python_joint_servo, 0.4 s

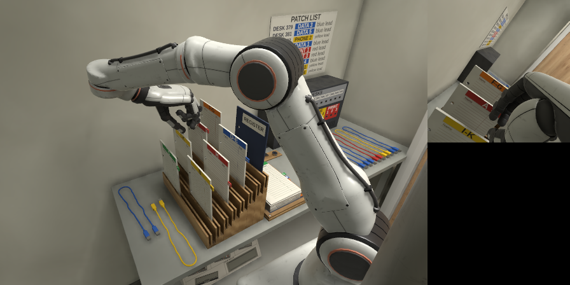R joints -34 28 77 -96 131 71, 605 133 313, 2 -32 -95, 8 -94 32, 12, tips 21 49 177, 33 83 178, 9 83 178, -14 57 94, -31 55 84. Torso joints 503. Base. Camera -100 373 705, 76 -37 -53, -44 -90 -1
arm.servo_j([-0.588, 0.493, 1.338, -1.673, 2.291, 1.244])
arm.gripper.move(0.012)
arm.move_thumb(0.021, 0.049, 0.177)
arm.move_index(0.033, 0.083, 0.178)
arm.move_middle(0.009, 0.083, 0.178)
arm.move_ring(-0.014, 0.057, 0.094)
arm.move_little(-0.031, 0.055, 0.084)
torso.move(0.503)
base.move(0.000, 0.000, 0.000)

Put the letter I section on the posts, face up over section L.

arm.servo_j([-0.587, 0.493, 1.342, -1.657, 2.274, 1.259])
arm.move_middle(0.009, 0.084, 0.178)
arm.move_little(-0.030, 0.056, 0.084)
